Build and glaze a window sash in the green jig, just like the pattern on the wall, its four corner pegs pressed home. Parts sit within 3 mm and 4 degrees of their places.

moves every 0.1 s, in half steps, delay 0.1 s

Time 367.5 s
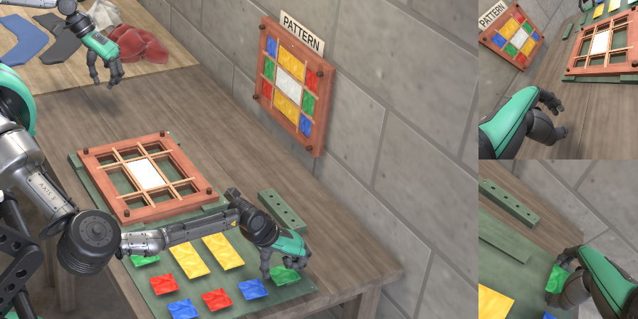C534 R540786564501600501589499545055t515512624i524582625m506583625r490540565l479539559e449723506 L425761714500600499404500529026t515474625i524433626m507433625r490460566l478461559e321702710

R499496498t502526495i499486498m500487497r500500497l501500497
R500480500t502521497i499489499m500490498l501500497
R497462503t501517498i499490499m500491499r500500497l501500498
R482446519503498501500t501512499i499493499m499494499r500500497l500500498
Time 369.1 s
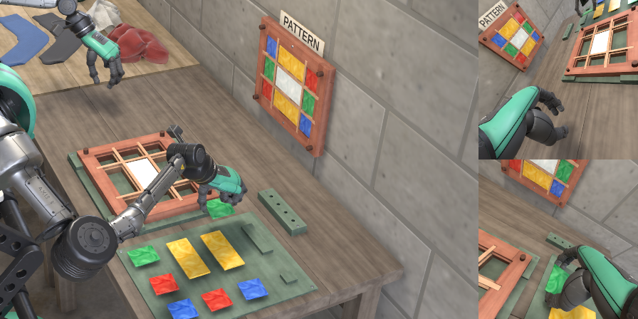C534 R503772604493598517589499546054t515511624i523581625m506581625r490541560l479540554e447728508 L425761714500600499404500529026t515474625i524433626m507433625r490460566l478461559e321702710

R426500576509498505500
R427500578509498505500t500506500
R427500578509500505500t500508500i500496500m500497500
R427500578509500505500r500500499l500500499
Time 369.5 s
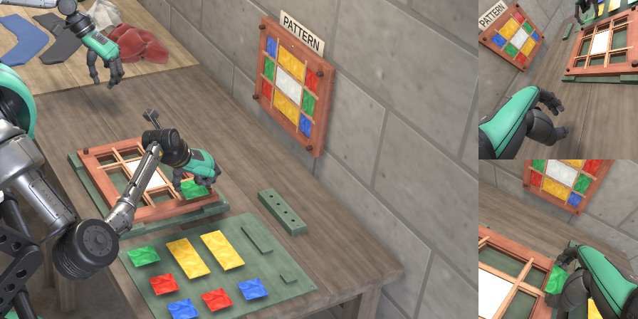C534 R487772621490597523589499546055t515511624i524580625m506581625r490541561l479540555e445737517 L425761714500600499404500529026t515474625i524433626m507433625r490460566l478461559e321702710

R425500579509498505500r499501498
R426500576511498504500t500506500
R426500576511500504500t500505500e484528557
R426502576509500505500i499497500m500498500e484524562
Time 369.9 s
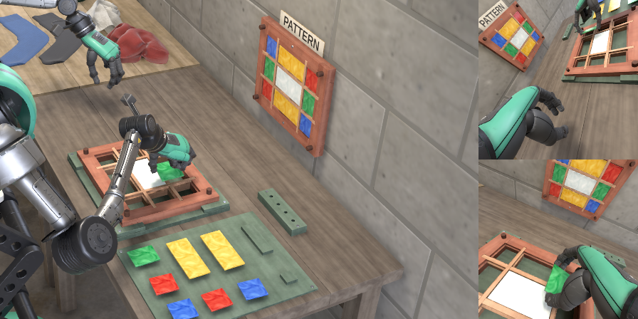C534 R472772638486595529588498547055t515511625i524580625m506581625r490542559l478540554e442744529 L425761714500600499404500529026t515474625i524433626m507433625r490460566l478461559e321702710

R427500578509500505500t501508499i499497500m500497499e481524565
R428502575509498505500t501509499i500496500
R433504571509498505500t501509499m500496499r500500499l501501499
R448512556508500503500t501507500m500497500
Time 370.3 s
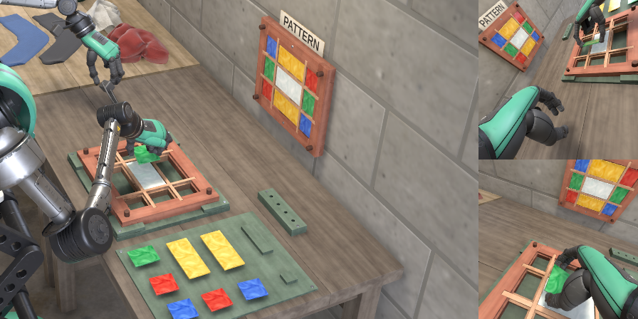C534 R457772654483592535588499547054t515512624i523581625m506581625r490542559l478540554e438750542 L425761714500600499404500529026t515474625i524433626m507433625r490460566l478461559e321702710

R464520538505500502500t500505500i499496500
R481516517t500504500i499497500m500498500r500500501l500499501
Rt500503500r500499502
Rr500499503l500499502
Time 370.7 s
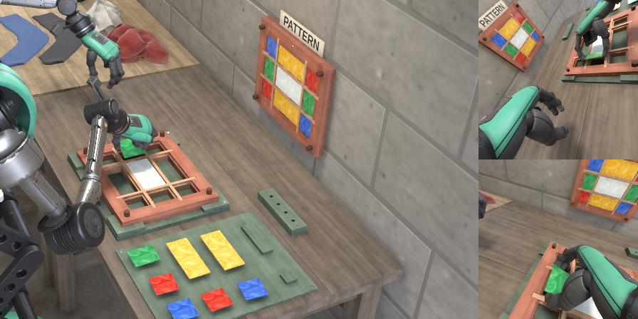C534 R448775663481590538588499547055t515511625i523580626m506581626r490542559l478541553e434752549 L425761714500600499404500529026t515474625i524433626m507433625r490460566l478461559e321702710

Rt500506500
Rt501509499i500496499m500497499r500500501
R498502501497502499500r500501498l501501499
R497504503496502500500t501508499l501501498
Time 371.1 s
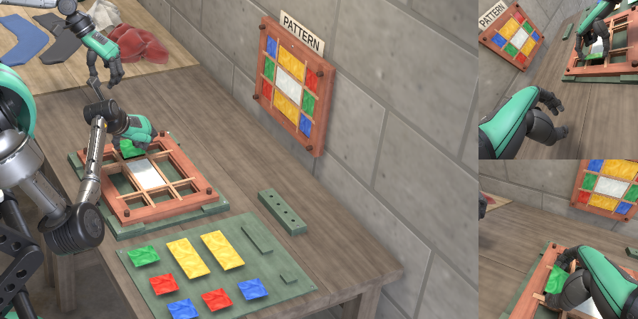C534 R448775663481590538588498547054t515511624i524580625m506581625r490541561l478540555e434752549 L425761714500600499404500529026t515474625i524433626m507433625r490460566l478461559e321702710

R499508503t500506500i500496500
R500510500t500504500i500497500m500498500
R501510497r500499501l500499501
R500508496t500504500i500498500r500499502l500499502
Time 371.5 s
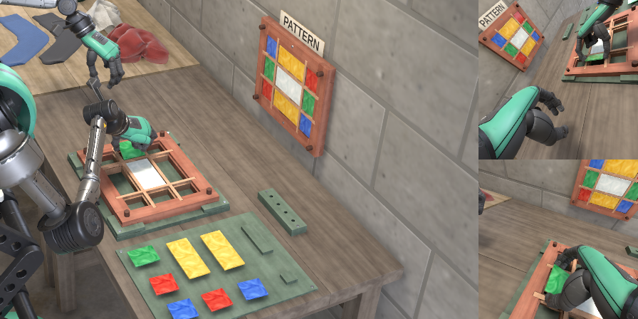C534 R448777664481591537589499546055t515511624i524580625m506581625r490542559l479541553e434752550 L425761714500600499404500529026t515474625i524433626m507433625r490460566l478461559e321702710

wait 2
Rt500506500i500497500
Rt501507500
R500502500t500506500r500500499
Rt500501500i500499500m500499500r500500499
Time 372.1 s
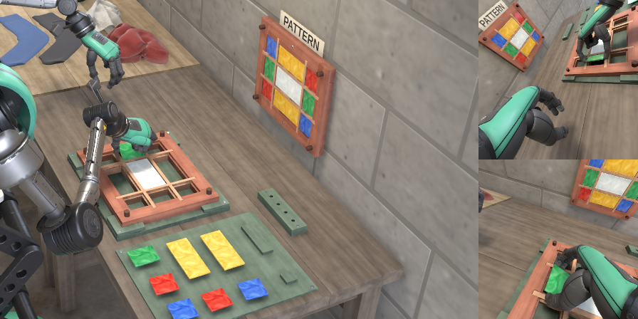C534 R448778663482591537589499546055t515511625i524581625m507581625r490541561l478540555e433753550 L425761714500600499404500529026t515474625i524433626m507433625r490460566l478461559e321702710

R502504499t500499500i500501500m500501500r500500501
Rt500498500i500502500m500502500r500500501
Rt500498500i500503500m500503500
Rt500497500i500503500m500504501
R502500499t500496500i500504500m500506501
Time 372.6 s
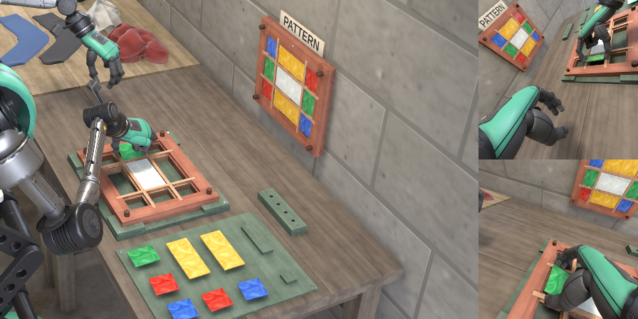C534 R448778663482591537589499546058t515509625i524582625m507581625r490541561l478540555e433753550 L425761714500600499404500529026t515474625i524433626m507433625r490460566l478461559e321702710

R500488500t500498500m499507501
R503476497499502498500t500499500m499507501
R515478480497502497500i500502500m500503500r500500501l500500501e517490488
R532490458495500498500m500500499r500500502l500500502
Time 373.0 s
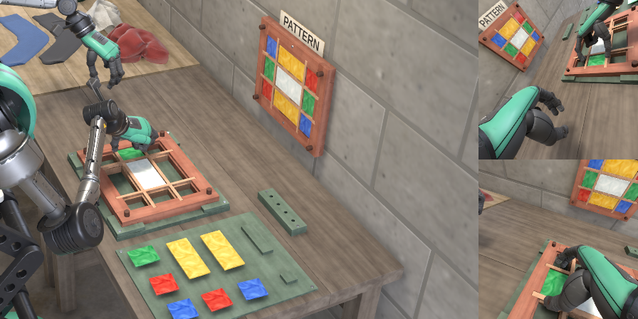C534 R449775663482591537589499546066t515506625i524586625m506588626r490541561l478540555e434752550 L425761714500600499404500529026t515474625i524433626m507433625r490460566l478461559e321702710

R548496435492498497500
R558498420489500496500r500500502l500500502
R562498413489500494500r500500502
R562498413489500494500
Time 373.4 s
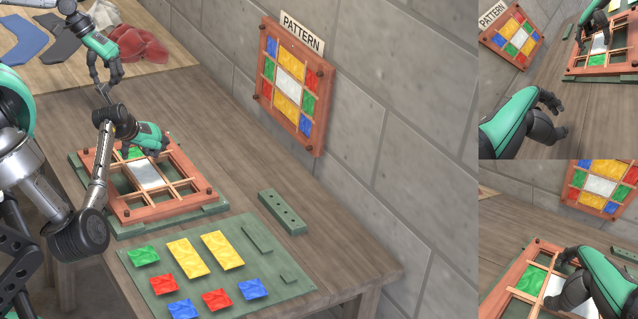C534 R458774650485594532589499546067t515506625i524587625m506588625r490541564l478540558e438749540 L425761714500600499404500529026t515474625i524433626m507433625r490460566l478461559e321702710

R562498413489500494500r500500502l501500501e523466429
R564498413488500492500r500499501
R565498414488498492500
R562500413487498495500l500499501
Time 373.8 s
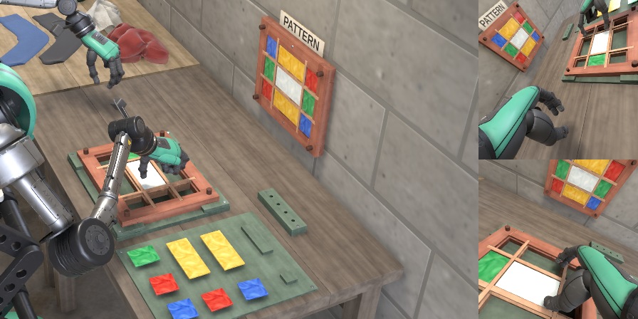C534 R471774631490597524589498546067t515506625i524587625m506588625r490541566l479540559e442743524 L425761714500600499404500529026t515474625i524433626m507433625r490460566l478461559e321702710

R562498413487500495500
R562498413489500494500
R562500413489500494500
R562500413489500494500
